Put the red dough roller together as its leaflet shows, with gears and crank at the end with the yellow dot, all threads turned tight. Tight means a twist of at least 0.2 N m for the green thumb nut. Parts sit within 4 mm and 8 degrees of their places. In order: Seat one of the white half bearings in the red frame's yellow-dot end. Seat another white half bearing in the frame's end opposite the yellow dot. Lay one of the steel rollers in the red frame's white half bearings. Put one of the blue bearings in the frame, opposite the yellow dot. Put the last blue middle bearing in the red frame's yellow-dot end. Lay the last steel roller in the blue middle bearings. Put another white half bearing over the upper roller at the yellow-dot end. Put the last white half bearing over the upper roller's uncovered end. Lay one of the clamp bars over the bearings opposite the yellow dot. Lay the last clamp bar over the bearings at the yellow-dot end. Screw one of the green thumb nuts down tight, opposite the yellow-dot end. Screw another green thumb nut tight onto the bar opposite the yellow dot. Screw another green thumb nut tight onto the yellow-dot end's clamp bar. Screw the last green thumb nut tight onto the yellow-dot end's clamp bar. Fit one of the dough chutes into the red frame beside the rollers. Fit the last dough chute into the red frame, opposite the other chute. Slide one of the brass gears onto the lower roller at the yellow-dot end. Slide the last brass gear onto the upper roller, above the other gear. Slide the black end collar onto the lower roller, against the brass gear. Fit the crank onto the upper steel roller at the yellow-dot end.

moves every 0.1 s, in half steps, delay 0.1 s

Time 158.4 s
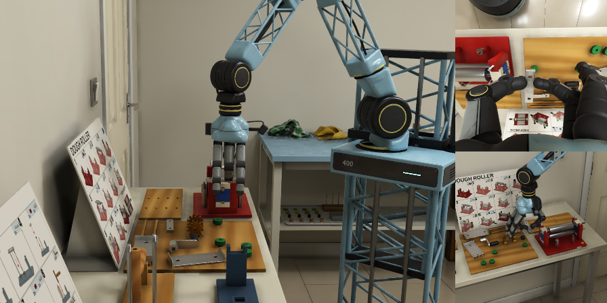C513 R500605630500600500499500400010t500481658i530595676m500514660r470598675e567459690

R503486576
R503500558503496500500
R502514533
R500522514
R499520504
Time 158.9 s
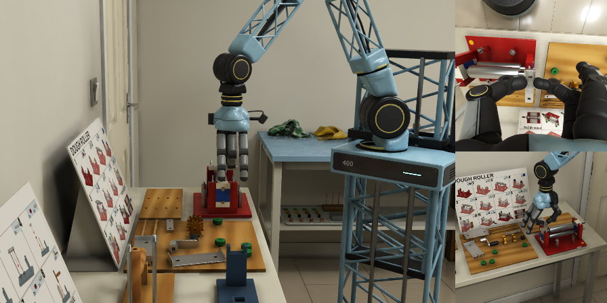C513 R502601649500600501505501400010t500481659i530595676m500514660r470598675e574456697

R502512501
R501504498
hold
R500500500
hold
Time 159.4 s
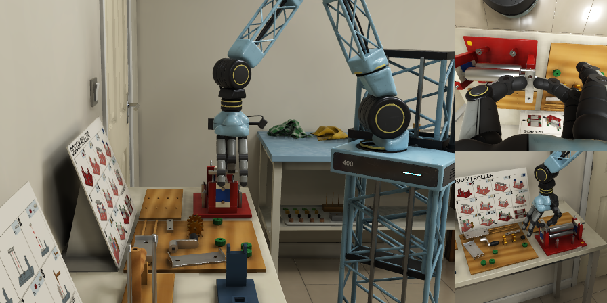C513 R501605650500600501505501400010t500481658i530595676m500514660r470598675e572457697

hold
hold
R500502500
R500504500497500500500
R502506501
R500508503
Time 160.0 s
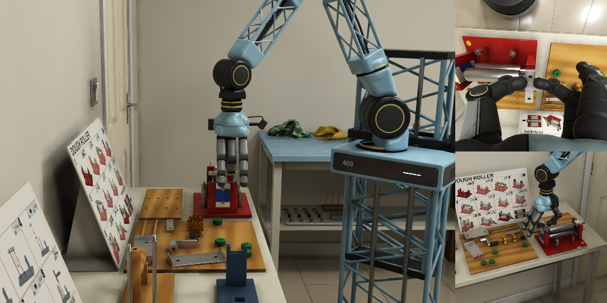C513 R501605650500600500505500400010t500481658i530595676m500514660r470598675e572457697

R500510500
R500510500
R500510500
R500510500
R500510500
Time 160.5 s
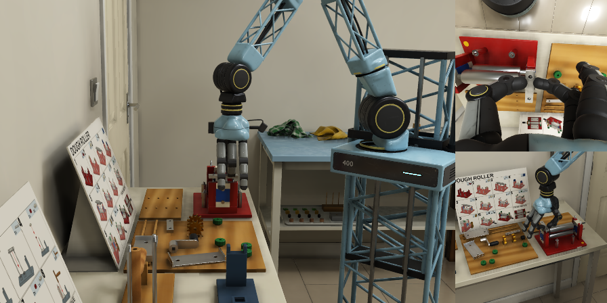C513 R502608650500600500505500400010t500481659i530595676m500514660r470598675e570457697

R500510500
R500510500
R500510500
R500508500t500503498m500495497
Rt500500499m500499500
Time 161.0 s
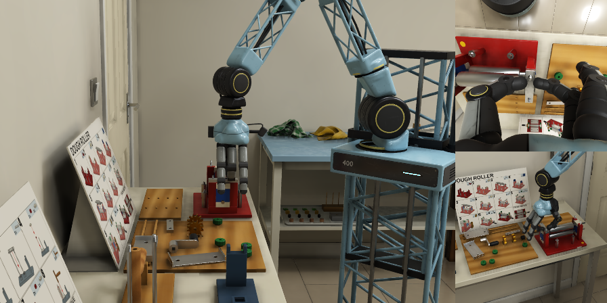C513 R502611650500600500505500400010t500481659i530595676m500514660r470598675e568458696

Rt500499500m500501500
Rt500499500
Rt500498500m500502500
Rm500502500
Rt500496500i500512494m500506500r500511494
Rt500498500i500520489r500516490
Ri500520488r500520487
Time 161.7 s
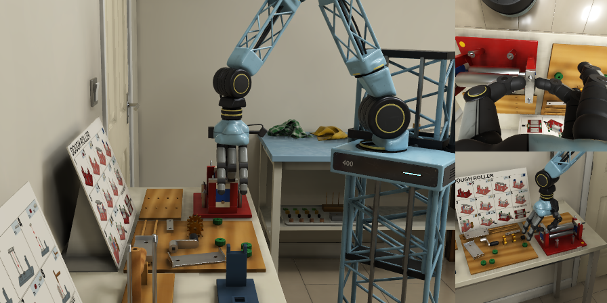C513 R502611650500600500505500400017t500477658i530601673m500518660r470603673e568458696

Ri500516489r500514490
Ri500511491r500511491
Ri500507494
Ri500504496r500505496
hold
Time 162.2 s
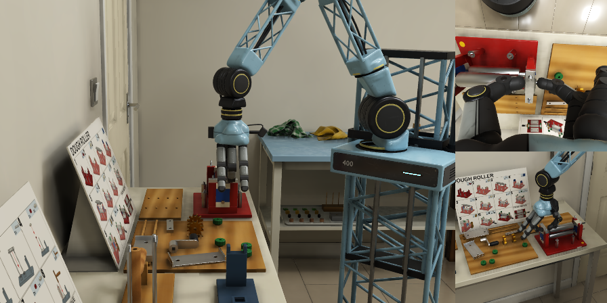C513 R502611650500600500505500400021t500477658i530623659m500521660r470620661e568458696

Ri500502499r500504496
R500492500
R500478500
R495464497500496500500t500499500m500502500
R485456490500490500500
